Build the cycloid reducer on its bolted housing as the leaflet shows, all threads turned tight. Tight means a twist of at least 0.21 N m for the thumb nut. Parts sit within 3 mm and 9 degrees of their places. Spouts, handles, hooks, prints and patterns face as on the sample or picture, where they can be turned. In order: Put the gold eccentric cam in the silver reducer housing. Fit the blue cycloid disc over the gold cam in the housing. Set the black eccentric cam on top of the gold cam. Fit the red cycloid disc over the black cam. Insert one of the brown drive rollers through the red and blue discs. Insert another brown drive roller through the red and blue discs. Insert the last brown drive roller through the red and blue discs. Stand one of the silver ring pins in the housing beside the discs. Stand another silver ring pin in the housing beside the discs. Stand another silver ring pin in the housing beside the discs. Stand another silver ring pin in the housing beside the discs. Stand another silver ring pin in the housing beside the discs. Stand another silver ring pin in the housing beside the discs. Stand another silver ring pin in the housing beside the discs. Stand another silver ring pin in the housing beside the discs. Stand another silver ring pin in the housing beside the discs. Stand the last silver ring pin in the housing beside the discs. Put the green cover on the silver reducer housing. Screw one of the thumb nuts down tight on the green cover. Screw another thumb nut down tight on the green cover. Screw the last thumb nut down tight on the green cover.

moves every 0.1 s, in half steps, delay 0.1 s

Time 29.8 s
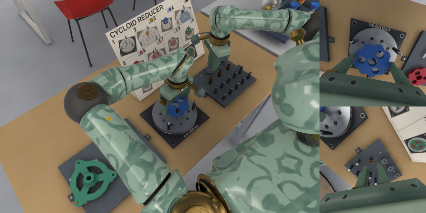C556 R551661403500600500470500595025e623610395 L513669361500600500424500435099e460595315

L500530500500502500500
L500528500
L500522498
L502516498
L502514498
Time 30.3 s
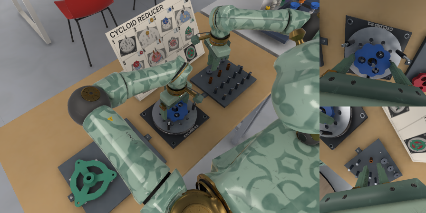C556 R551661403500600500470500595025e623610395 L513677361500600500424500435099e460600316

L500510500
L500510498
hold
L500500498
hold
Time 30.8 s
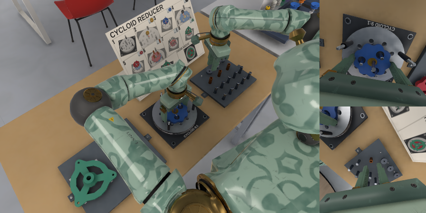C556 R551661403500600500470500595025e623610395 L513680361500600500424500435099e460602317

hold
L500498498500500502511
hold
hold
hold
L500492500
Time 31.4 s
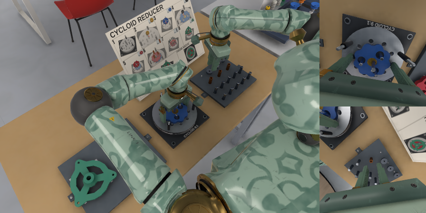C556 R551661403500600500470500595025e623610395 L513680361499600500424499435110e460601317

L500476500
L500458498
L500442498
L488440499500490500460
L468446501500472498460
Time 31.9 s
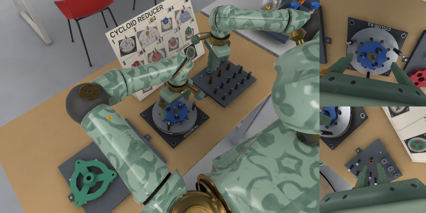C556 R551661403500600500470500595025e623610395 L513670361499600500424500435110e460596316

L440462503500450498460
L415482507500430500466
L403496510500418500500
L399500511500416500500
L398502513500416500500
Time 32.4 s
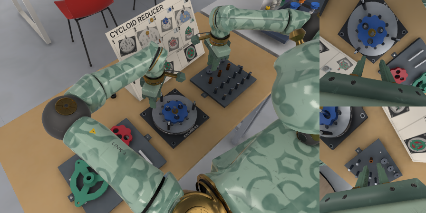C556 R551661403500600500470500595025e623610395 L492663363500600500475500403040e452594306

L398500517500416500500
L400498519500416500500
L400498519500416500500
L400500519500414500500
L400500521500414502500
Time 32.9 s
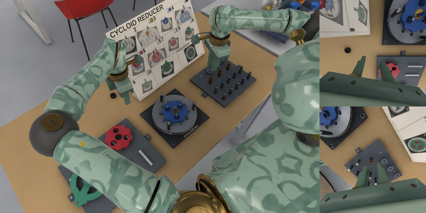C556 R551661403500600500470500595025e623610395 L464663368501600500554499416040e446597298

L402502521500416502500
L406504520502418502500
L424520515502432502500
L451546510500460502500
L475556506500482502500
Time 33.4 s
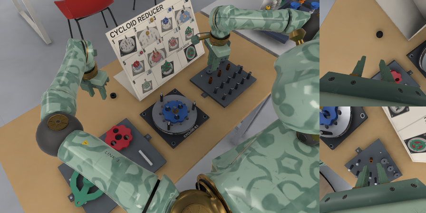C556 R551661403500600500470500595025e623610395 L440667373501600500596499473040e447602300

L492548503
L500530502
hold
hold
hold
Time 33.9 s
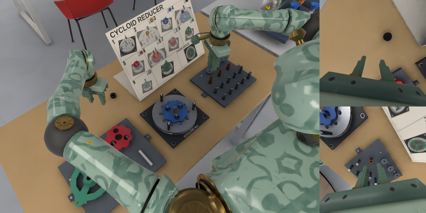C556 R551661403500600500470500595025e623610395 L438676373500600500597500477040e447608302

hold
L509502511510500497500
L520504524521500494500
L525506532529500494500
L529508539533500493500
L529506541535500491500
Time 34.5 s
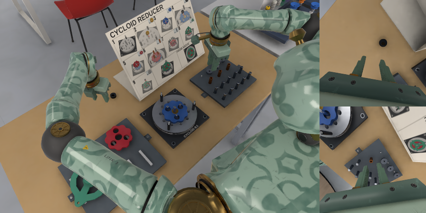C556 R551661403500600500470500595025e623610395 L441677378503599513597500477040e445611299

L529504539533500491500
L525504534531500493500
L522502528525500494500
L513500515514500495500
hold
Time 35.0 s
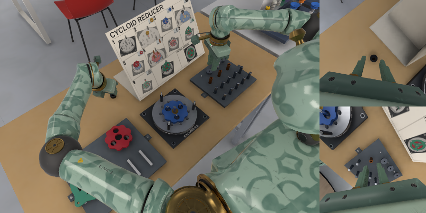C556 R551661403500600500470500595025e623610395 L448679388509591540597500477040e442618294

hold
hold
hold
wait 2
L502510500
L504522500
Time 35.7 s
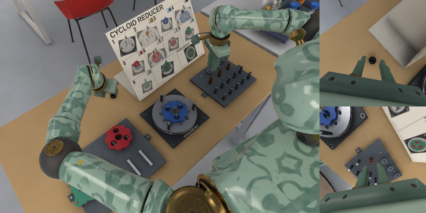C556 R551661403500600500470500595025e623610395 L449679389510590542597499477040e442618293

L504526500
L504524500502500502500
L502522500
L500518500
hold
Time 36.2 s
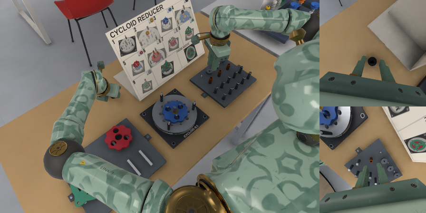C556 R551661403500600500470500595025e623610395 L449686389510590543597500477040e443622294

hold
L500498498500500500481
hold
hold
hold
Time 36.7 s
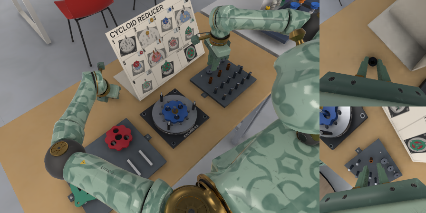C556 R551661403500600500470500595025e623610395 L449687389510590543597500477025e443622294

hold
L500488498500500500494
L498478496
L488482481
L475490466
L464494455
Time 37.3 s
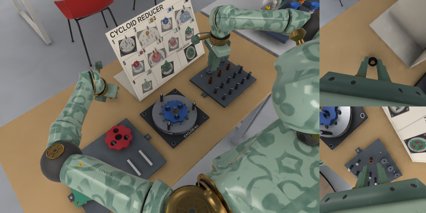C556 R551661403500600500470500595025e623610395 L447684386510590543597501477025e442621292

L462496450
L466500453
L469502459
L480508474
L493512487
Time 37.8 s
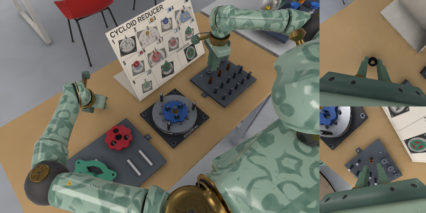C556 R551661403500600500470500595025e623610395 L438684375510590543597500477025e438620280

L498514496
L500512500
L500506500
hold
hold
L502500500500500500515
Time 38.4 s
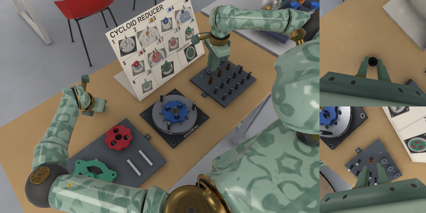C556 R551661403500600500470500595025e623610395 L438687374510590543597500477025e437622279

hold
hold
L500500498
L502494498
L502482500498502500500
L502478500493514505500
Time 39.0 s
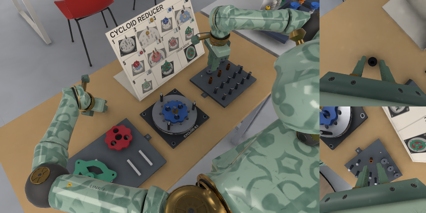C556 R551661403500600500470500595025e623610395 L438687374510590543597500477040e437621279

L504486498483536513500
L504492498474550518500
L502492500472556522500
L502492498472558522500
L502492498472558520500
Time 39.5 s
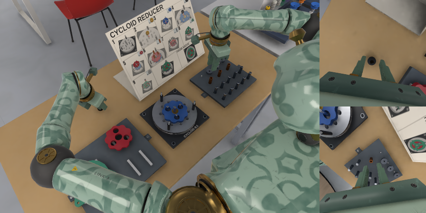C556 R551661403500600500470500595025e623610395 L438683374510597523583505445040e441616290

L502492498476552518500
L500494500480540516500
L500494500487526511500
hold
hold
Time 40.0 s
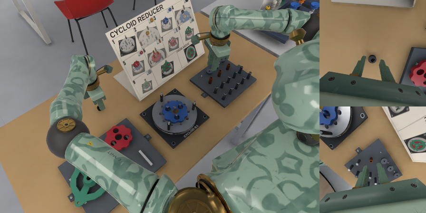C556 R551661403500600500470500595025e623610395 L438681374500600501552500415040e447611303

L498500498500500500500
hold
hold
hold
hold
L500506500500508500500
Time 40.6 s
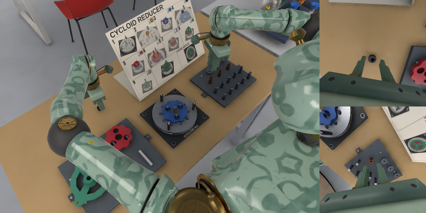C556 R551661403500600500470500595025e623610395 L438682374500600500551500414040e448611303

L500514498500514500500
L500520498500514500500
L500520498500510500500
L500518500
L502514500500502500481
